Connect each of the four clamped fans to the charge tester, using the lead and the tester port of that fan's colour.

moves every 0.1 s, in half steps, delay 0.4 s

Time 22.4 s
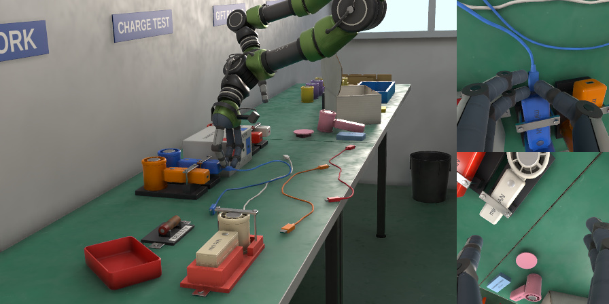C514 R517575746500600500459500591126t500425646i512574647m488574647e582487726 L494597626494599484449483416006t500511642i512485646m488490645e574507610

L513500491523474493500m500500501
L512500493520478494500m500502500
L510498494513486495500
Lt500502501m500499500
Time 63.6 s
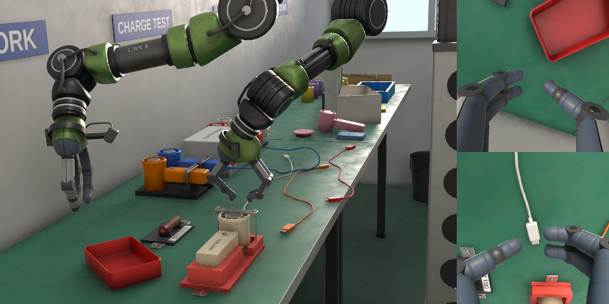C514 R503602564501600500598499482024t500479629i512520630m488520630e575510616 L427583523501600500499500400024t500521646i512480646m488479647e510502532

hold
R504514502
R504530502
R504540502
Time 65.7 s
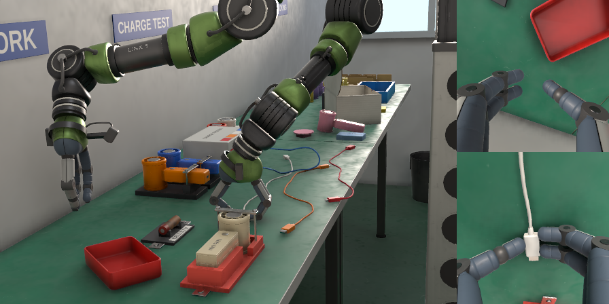C514 R503612563499600500599501489014t500483630i512514631m488514631e571508612 L427583523501600500499500400024t500521646i512480646m488479647e510502532

R505504503
hold
hold
hold
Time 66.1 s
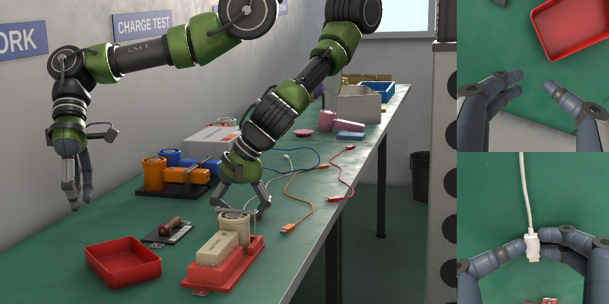C514 R503612563500600500599500489012t500485627i512514630m488514630e571508612 L427583523501600500499500400024t500521646i512480646m488479647e510502532

R504506502
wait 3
R504482502
R505464503500502500500
R505434504500504500500
R506416512500510500500
R510422540500522500500
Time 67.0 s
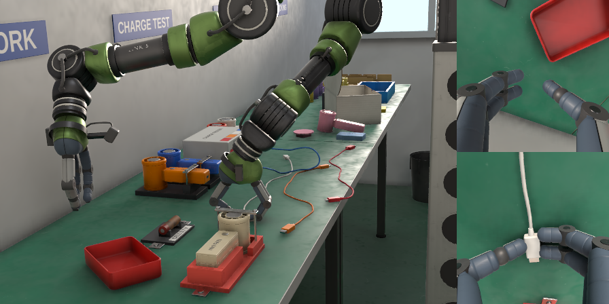C514 R503612563499600500599501489012t500485627i512514629m488514629e571508612 L428583523501600500499500400024t500521646i512480646m488479647e510502532

R517440570501536498500
R521464594501544498500
R522480606500548500500
R522492611500550500500
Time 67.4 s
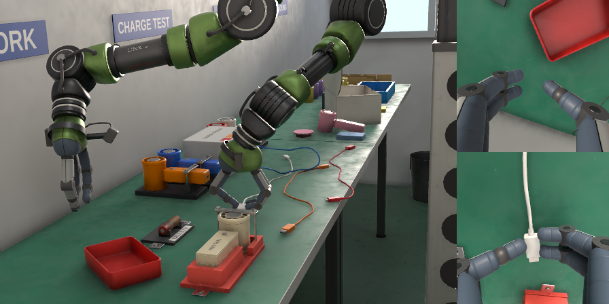C514 R503604563500600500599500487012t500485627i512514630m488514630e575510616 L427583523501600500499500400024t500521646i512480646m488479647e510502532

R523496613500550500500
R523498613500550500500
R523500613500550500500
R524500611501550498500
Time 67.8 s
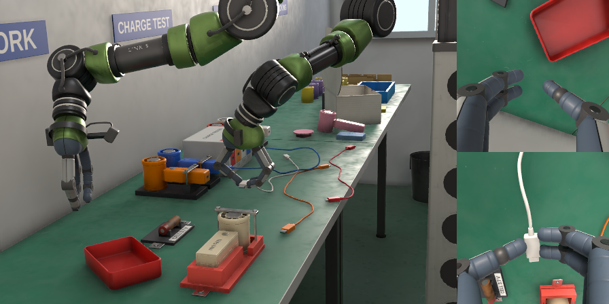C514 R505596576500600500594500466012t500485627i512514630m488514630e583511625 L428583523501600500499500400024t500521646i512480646m488479647e510502532

R524500611501550498500
R524500611501550498500
R524500611500550500500
R524498611500550500500
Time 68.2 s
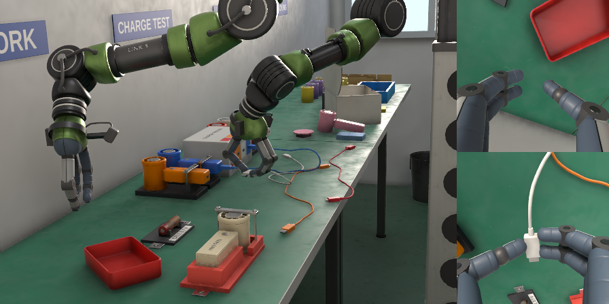C514 R509596595500600499581499441012t500485627i512514630m488514630e590512631 L427583523501600500499500400024t500521646i512480646m488479647e510502532

R524498611502550501500
R522498611502550501500
R524500611503550499500
R524500611500550500500
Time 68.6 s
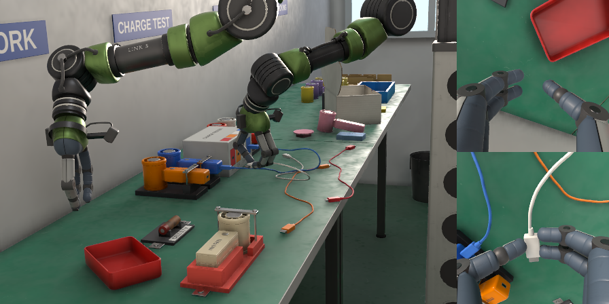C514 R512596613501600498561498421012t500485627i512514630m488514630e597511634 L427583523501600500499500400024t500521646i512480646m488479647e510502532

R522500611500550500500
R522500611500550500500
R522500611500550500500
R522502611502550501500
